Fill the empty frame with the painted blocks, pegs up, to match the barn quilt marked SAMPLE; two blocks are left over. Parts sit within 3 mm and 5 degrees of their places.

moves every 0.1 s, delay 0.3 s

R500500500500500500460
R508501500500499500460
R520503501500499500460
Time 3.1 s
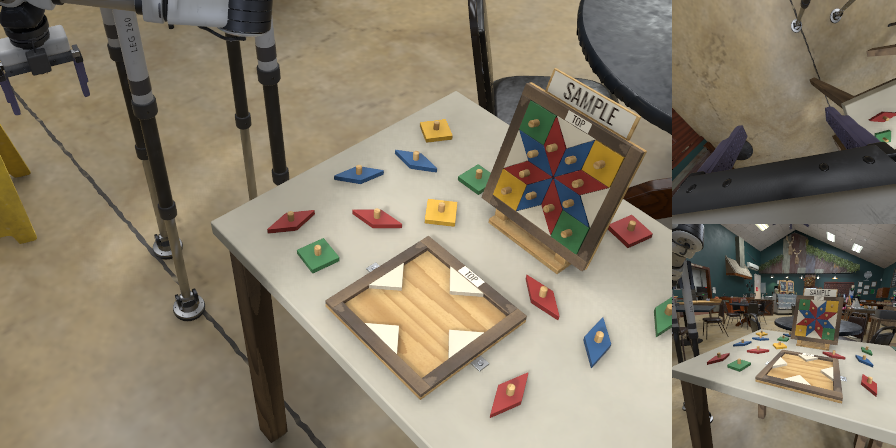C546 R369713534500600500590500543110e458669541

R535506502500498500500
R547508503500497500460
R555509503500496500460
R558509503500496500464e553514531
R559510503500496499500e552510537
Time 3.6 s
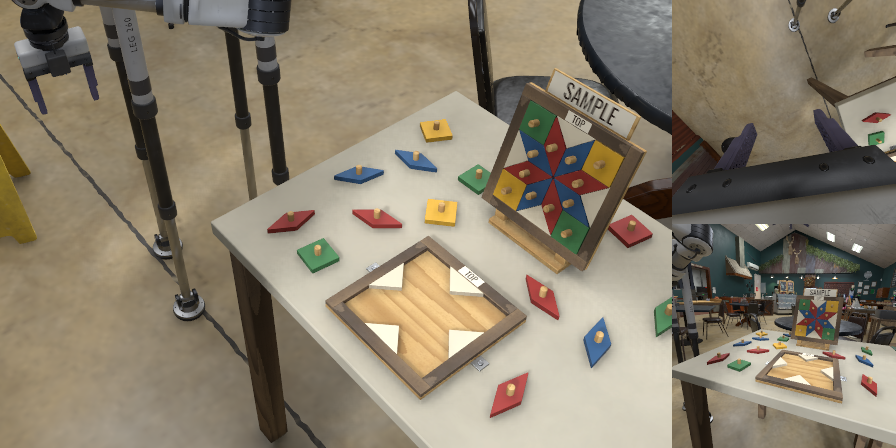C546 R379714535500600500589500545073e465671543

R558510503501496499500e549496546
R558510503501496500500e546499550
R558509503500496500500e542510549
R558509503500496500500e537518548
R558509502500496499500e533506554
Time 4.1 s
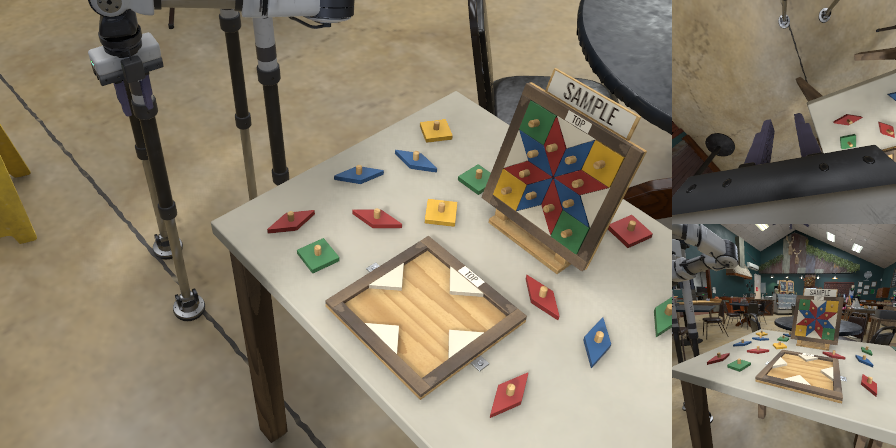C546 R409719537500600500586500551030e491676561

R559510503500496499500e528499559
R558509503500496499500e524505556
R558510503500496500500e519513552
R558510502500496500500e514512549
R558510502500495499500e510499551
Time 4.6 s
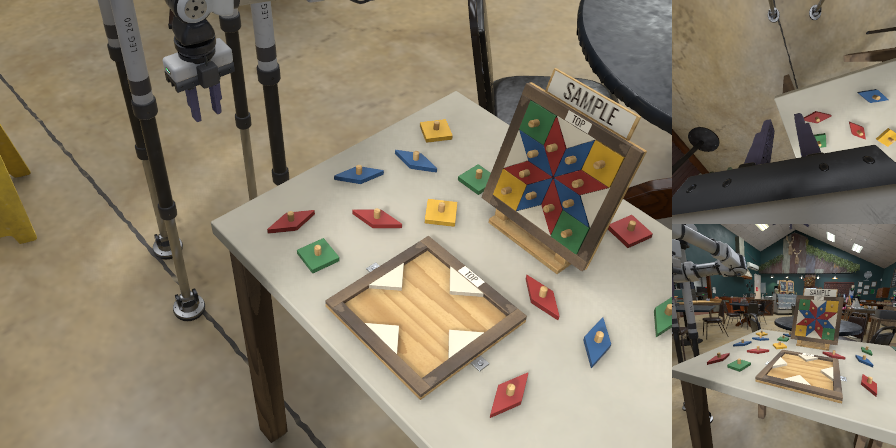C546 R439724539500600499582500557030e509680589

R558509503500495499500e505496546
R559509503500496499500e504504541
R559510503500496500500e503513535
R558510503500496500500e501512529
R558509503500496499500e500510525
